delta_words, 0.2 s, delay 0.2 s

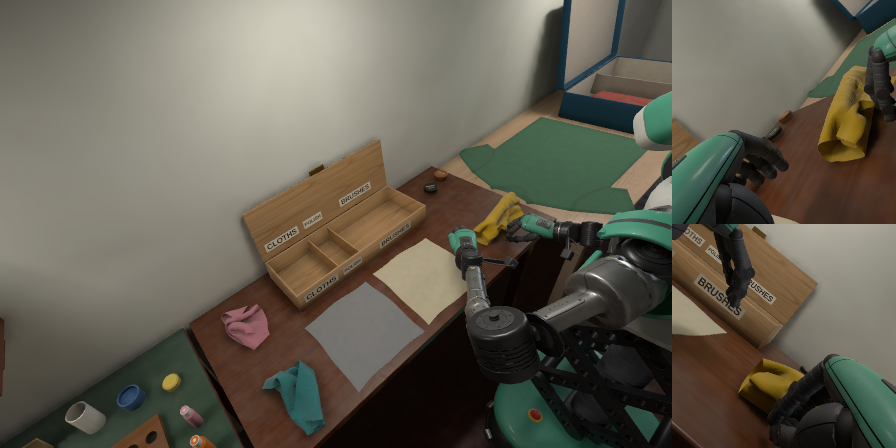R 455 863 828, -44 82 37, -63 -57 53, 0, tips 14 42 124, 22 52 126, 4 50 125, -12 51 122, -28 54 109. L 286 822 764, 7 88 46, -14 47 -87, 70, tips 15 -4 124, 21 -89 125, 4 -89 125, -13 -90 122, -28 -92 108. Base. Camera 1692, -10 65 75, 99 15 0

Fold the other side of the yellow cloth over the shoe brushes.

R right 2 up 27 away 14 cw 3 open 6t501495500i499505500m500506500r500506500l500506500 L right 0t500500500i500500500m500500500r500500500 B500500500
